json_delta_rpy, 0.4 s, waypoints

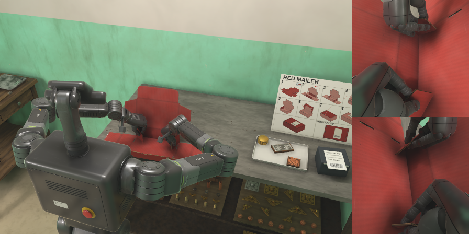R 539 -91 872, 19 -12 -98, 53 85 0, 0, tips 7 29 122, 19 37 120, 7 45 63, -10 43 56, -22 42 50. L 546 75 890, 21 12 -97, -54 84 -2, 0, tips 17 -39 124, 17 -51 125, 6 -45 62, -10 -43 56, -22 -42 49. Base. Camera -594 -537 1944, 75 28 -60, 33 -95 -3

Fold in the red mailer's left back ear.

{"right": {"position": {"x": 1.5, "y": 19.1, "z": -1.2}, "rotation": {"roll": -1.7, "pitch": -3.3, "yaw": -1.7}, "thumb": {"thumb_x": 12.8, "thumb_y": 33.2, "thumb_z": -13.6}, "index": {"index_x": 5.1, "index_y": -21.5, "index_z": -16.2}, "middle": {"middle_x": 0.0, "middle_y": 0.0, "middle_z": 0.1}, "ring": {"ring_x": -0.2, "ring_y": -0.5, "ring_z": -0.2}, "little": {"little_x": 0.3, "little_y": 0.0, "little_z": 0.1}}, "left": {"position": {"x": -4.7, "y": -2.3, "z": -12.3}, "rotation": {"roll": 2.3, "pitch": -1.4, "yaw": -0.4}, "thumb": {"thumb_x": 3.2, "thumb_y": -37.7, "thumb_z": -21.8}, "index": {"index_x": 8.0, "index_y": 37.0, "index_z": -24.0}, "middle": {"middle_x": 0.0, "middle_y": 0.0, "middle_z": -0.1}, "ring": {"ring_x": -0.2, "ring_y": -0.3, "ring_z": -0.1}, "little": {"little_x": -0.3, "little_y": -0.2, "little_z": 1.0}}}
